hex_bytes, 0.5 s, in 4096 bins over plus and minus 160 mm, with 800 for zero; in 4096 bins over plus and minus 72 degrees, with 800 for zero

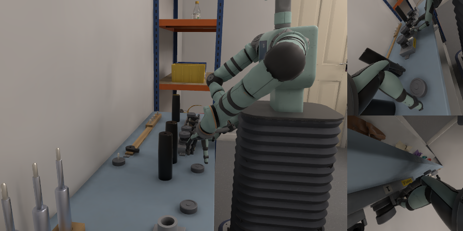R 121 400 1197, -99 -1 12, -11 43 -90, 3, tips 13 31 104, 18 46 105, 3 47 106. L 93 394 927, 0 100 0, 52 0 -85, 81, tips 13 8 104, 18 -86 105, 3 -87 105. Base. Camera 451, 0 25 97, 100 -1 0

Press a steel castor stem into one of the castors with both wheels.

7FA7FB809800800800FEE7F57EA80C806817803800800800800800800800800800018800800800800800800800800800800800800
